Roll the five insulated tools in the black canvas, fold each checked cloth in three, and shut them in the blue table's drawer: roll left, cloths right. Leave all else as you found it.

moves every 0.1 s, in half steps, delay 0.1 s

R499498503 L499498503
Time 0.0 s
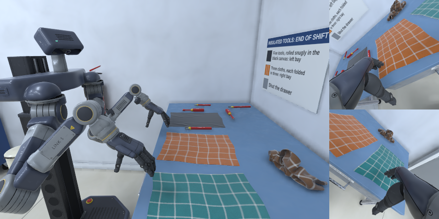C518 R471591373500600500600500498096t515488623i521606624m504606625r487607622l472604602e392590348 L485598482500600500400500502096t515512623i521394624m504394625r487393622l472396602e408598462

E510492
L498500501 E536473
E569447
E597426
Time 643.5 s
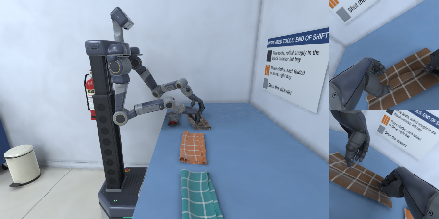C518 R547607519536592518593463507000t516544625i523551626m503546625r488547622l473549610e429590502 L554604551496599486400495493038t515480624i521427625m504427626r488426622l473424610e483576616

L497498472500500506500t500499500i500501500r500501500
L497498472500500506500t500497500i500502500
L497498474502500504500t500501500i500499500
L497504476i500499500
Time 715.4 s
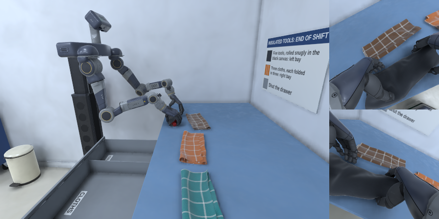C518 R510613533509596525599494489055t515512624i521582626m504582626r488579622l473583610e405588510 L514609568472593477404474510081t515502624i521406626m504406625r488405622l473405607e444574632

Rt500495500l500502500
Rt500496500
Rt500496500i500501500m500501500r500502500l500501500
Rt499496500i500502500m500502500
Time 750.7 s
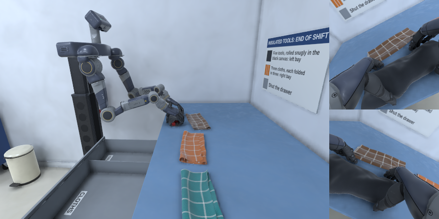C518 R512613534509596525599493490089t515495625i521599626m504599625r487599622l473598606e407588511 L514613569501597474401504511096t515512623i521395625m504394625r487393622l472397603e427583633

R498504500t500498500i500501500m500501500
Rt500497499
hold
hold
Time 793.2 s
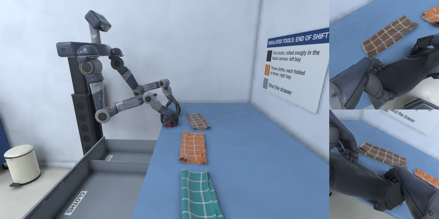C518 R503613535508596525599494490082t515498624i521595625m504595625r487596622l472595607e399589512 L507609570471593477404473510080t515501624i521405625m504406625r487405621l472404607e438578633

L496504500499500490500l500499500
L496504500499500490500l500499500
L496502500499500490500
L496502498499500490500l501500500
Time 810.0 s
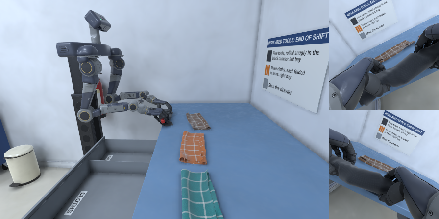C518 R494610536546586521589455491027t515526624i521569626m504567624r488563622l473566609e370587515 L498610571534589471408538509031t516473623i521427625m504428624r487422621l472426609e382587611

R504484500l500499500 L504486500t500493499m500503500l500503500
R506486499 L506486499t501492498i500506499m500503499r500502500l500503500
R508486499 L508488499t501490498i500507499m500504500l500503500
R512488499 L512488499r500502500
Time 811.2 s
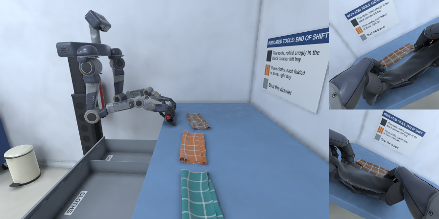C518 R504604535545586521589455491023t515529623i522569626m504565624r488563622l473565609e382589514 L507604570534589471408538509018t515467624i521434625m504434625r487427621l473436609e398590622

Lt500501500
R498498500 Lt500501500i499500500
Lt500501500
hold
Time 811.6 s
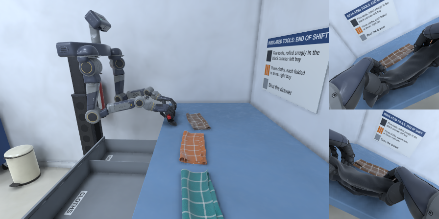C518 R504604535546586521589455491023t514529623i522568626m504565624r488563622l473565609e382589514 L508604570534589471408538509020t515469624i521434625m504434625r488427621l473436609e399590623

Li501500500m500500501
Lt500501500
hold
hold
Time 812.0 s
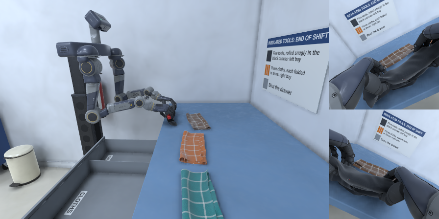C518 R504604535546586521589455491023t514529623i522568626m504565624r488563622l473565609e382589514 L508604570534589471408538509022t515470624i521433625m504434625r488427621l473436609e399590623

hold
hold
hold
hold
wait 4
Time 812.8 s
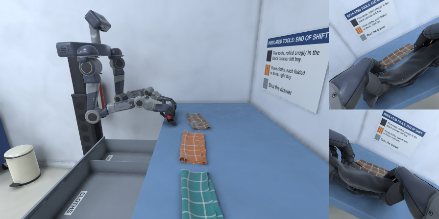C518 R504604535546586521589455491023t514529623i522568626m504565624r488563622l473565609e382589514 L508604570534589471408538509022t515471624i521433625m504434625r488427621l473436609e399590623

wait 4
R498496500 Lt500500501
R500492500 L500494500t500501501m500499500r500503500l500497500
R500488500 L500490500t500502500r500505500l500495500
R500484500 L500486500r500506500
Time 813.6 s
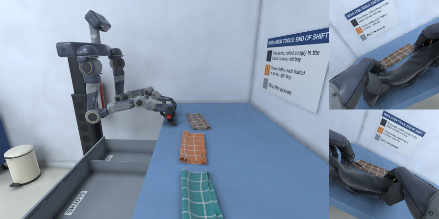C518 R504604535546586521589455491023t514529623i522568626m504565624r488563622l473565609e383589514 L508604570534589471408538509024t514472625i521433625m504434625r488428621l473435609e399590623

R502482500 L502482500
R502478500 L502480500t501499500m500501500r500503500l500501500
R502478500 L502480500t501495499i500502499m500502499r500506500l500505500
R502478500 L502480500t500499500i500501500m500501500r500501500l500501500
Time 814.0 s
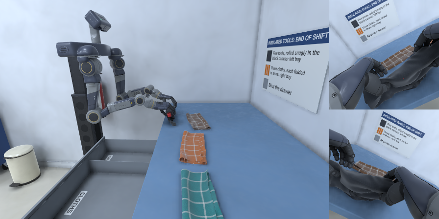C518 R505600535546586521589455491023t514529623i522569626m504565624r488563622l473565609e384590513 L509600570534589471408538509025t515473624i521433625m504434625r488434621l473432609e402589625

R502478500 L502480500t500497500i500501500m500501500r500504500l500503500
R502476500 L502480500t500500501i500501501r500498500l500498500
R502478500 L502480500t500497500i500501500m500501500r500503500l500503500
R502480498 L502480500t500501500r500498500l500498500
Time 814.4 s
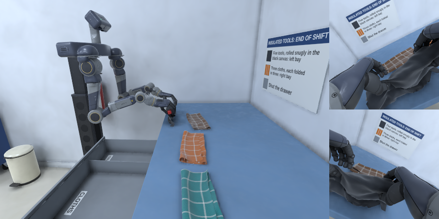C518 R506596535546586521589455491023t515529623i522569626m504565624r488563622l473565609e386590513 L510596570534589471408538509021t515471624i521435625m504435625r487437621l473434609e405589627

R502480498 L502482500t500501500
R502482498 L502484500t500501500
R500486500 L500490500
R500490500 L500492500
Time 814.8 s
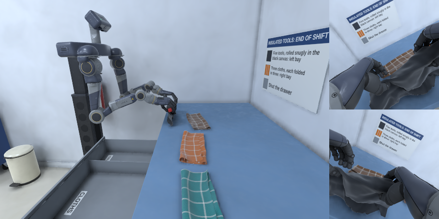C518 R507593535546587521589455491023t514529623i522569626m504565624r488563622l473565609e389590513 L510593570534589471408538509021t515471624i521436625m504436625r487435621l473433609e409589629

hold
hold
R496498500502500500500
hold
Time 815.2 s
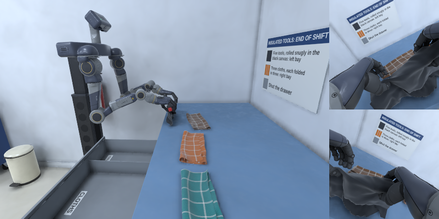C518 R507592535546586521589455491023t514529623i522569626m504565624r488563622l473565609e389590513 L511592570534589471408538509020t515471624i521436625m504436625r487435621l473433609e410588629

hold
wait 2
R500500500 L496500500t500501500i500499500m500499500r500499500
R500502500500500502500 L494502501500500502500t500503500i500498500m500497500r500497500l500498500
R502506500500500504500 L494506503500500504500
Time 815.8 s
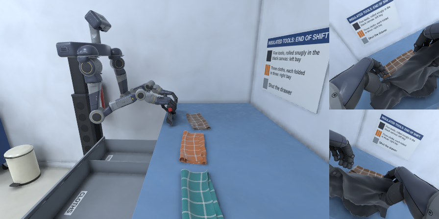C518 R507592535546586521589455491023t514529623i522569626m504565624r488563622l473565609e389590513 L511592570534589471408538509021t515471624i521435625m504435625r487435621l473433609e410588629

R504510500500500504500 L492508503501500506500t500504500i500496500m500496500r500496500l500495500
R506512499501500506500 L492510503501500508500
R506514499501500508500 L490508503501500508500t500504500i500496500m500496500r500496500l500496500e511498511
R506516499503500508500 L490508505501500510500i500496500m500497500r500497500l500497500e511496511
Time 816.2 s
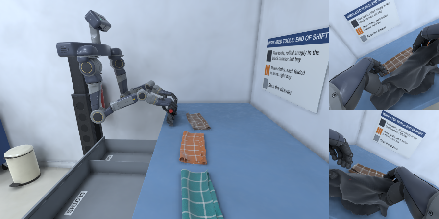C518 R509595535542588521591459491023t514529623i522569626m504565624r488563622l473565609e391590513 L509594570530591471407534510029t515475624i521431625m504431625r487431621l473428609e410588629

R506516499503500508500 L490506505501500510500t500504500i500496500m500496500r500496500l500497500e511496507
R508514497501500508500 L492502505501500508500t500504500i500496500m500496500r500496500l499496500
R508514497501500508500 L494500505501500508500t500504500i500497500r500496500l499496500
R508514499501500508500t502513497 L495498507503500510500t500505500i500496500m500496500r500496500l500496500
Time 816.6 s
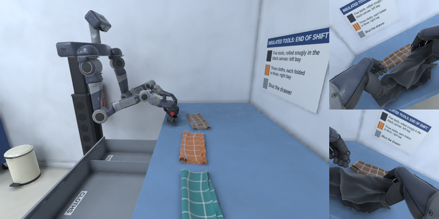C518 R510599535537590523593465490023t514529623i522569626m504565624r488563622l473565609e395589512 L508596571524593472404528510038t515479624i521426625m504426625r487426622l473424610e412588631

R508514499501500510500 L495498507503500510500r500497500l500497500
R510514499501500510500 L495496507503500508500t500505500i500495500m500495500r500496500l500496500
R510514499499500510500 L495494509503500508500
R508514499499500510500 L495494511503500508500t500505500i500495500m500495500r500495500l500495500
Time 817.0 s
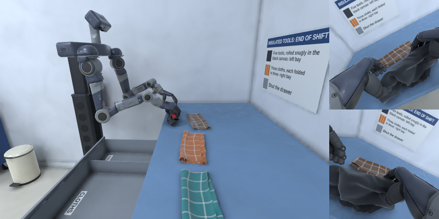C518 R513602534530592523595471490022t514529623i522569626m504565624r488563622l473565609e399589512 L507596573518595474403521510048t515485624i521422625m504422625r487421622l472419610e415587632

R508512499501500508500 L497494510503500508500
R506510499501500508500 L499494510503500508500t501505500i500496500m500496500r500495500l500497500
R504508500501500508500 L499494512505500506500l500498500
R502508500501500506500 L501492514504500504500t500504500i500496500m500496500r500496500
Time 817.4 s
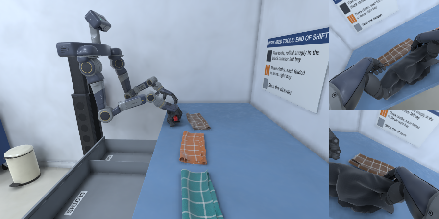C518 R514606534523594524597478490022t515530623i522569626m504565624r488563622l473565609e404588512 L506595575512596476402515510059t515490624i521417625m504416625r487416622l472414610e419585634

R504506500501500506500 L503490514l500497499
R504506498499502506500 L503490514502500504500t500504500i500496500m500496500r500496500l500497499
R502506498499502506500 L506490516504498504500l500496499
R502504500501500506500 L510488517504498502500t500504500i500496500m500496500r500496500l500496499
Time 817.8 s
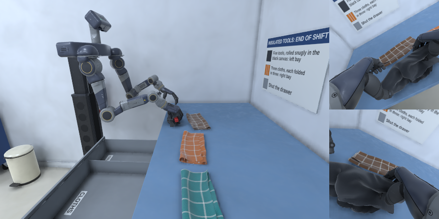C518 R515608534518595524598484490022t515530623i522569626m504565624r488563622l473565609e406588511 L507593578509597478401512511067t515494624i521412625m504412625r487412622l472410609e422584636

R500502500r500499500 L510486517502500502500t500503500l500497499
R500502500500500504500 L510488515502500502500t500504500i499496500m500496500r500497500l500497499
R500502500500500504500 L508490515504500502500r500497500
R500498500500500504500 L505492510t500502500i500498500
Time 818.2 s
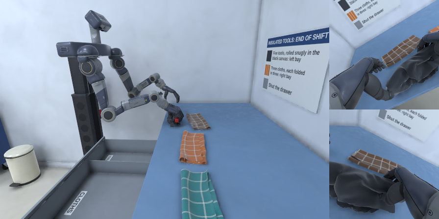C518 R516609534515596524599488490022t514530623i522569626m504565624r488562622l473565609e408587511 L510591582508598481401510510076t515498624i521408625m504408625r487407622l472406607e426582638

R498498500 L505494508
hold
hold
hold
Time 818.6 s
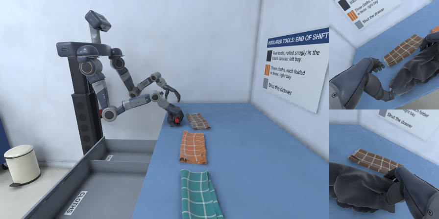C518 R516609534513596525599490490022t514530623i522569626m504565624r488562622l473565609e410587511 L511590584507598482401509510079t515500624i521406625m504406625r487405622l472405607e428582638

hold
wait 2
R496498498
hold
hold
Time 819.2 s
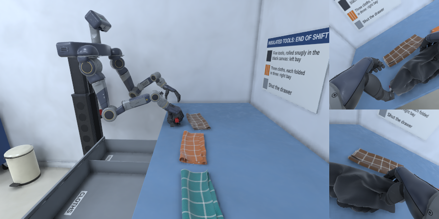C518 R516609534513596525599489490022t514530623i522569626m504565624r488562622l473565609e409587511 L511590584507598482401509510079t515500624i521406625m504406625r487405622l472405607e428582638

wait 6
Rt502513497
hold
hold
R500500500500500502500m500499500
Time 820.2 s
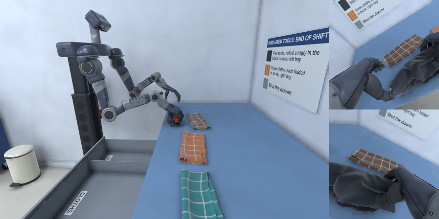C518 R516609534513596525599489490022t514530623i522569626m504565624r488562622l473565609e409587511 L511590584507598482401509510079t515500624i521406625m504406625r487405622l472405607e428582638

R500504500500500504500
R498506500500500504500l500499500
R498508500501500506500t502512497
R498506500501500506500t502507498i499492498m500501500r500502500l500501500
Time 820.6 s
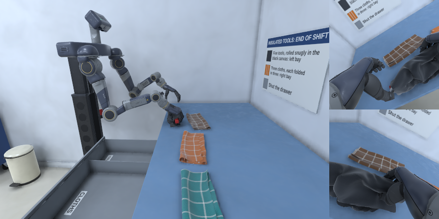C518 R516610534510596525599492490022t514530623i522569626m504564624r488562622l473565609e410587511 L511590584507598482401509510079t515500624i521406625m504406625r487405622l472405607e428582638

Rt501498501i499499500m500505501r500507500l500505500
R500498500t500494501i500501500m500506501r500508500l500507500
R500498500500500500500t501491501i500504500m500507501r500509500l500508500
Rt501493500i500504499r500505500
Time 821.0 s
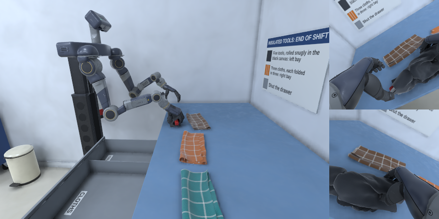C518 R516611534508596525599495490030t514525624i521570626m504569625r488569622l473571610e411586511 L511590584507598482401509510079t515500624i521406625m504406625r487405622l472405607e428582638

Rt501493500i500505499m500505500r500505500l500505500
Rt500496500i500505500l500504500
Rt500496500i500506500m500505500r500505500l500505500
R498498500500500502500t500498500i500503500m500504500
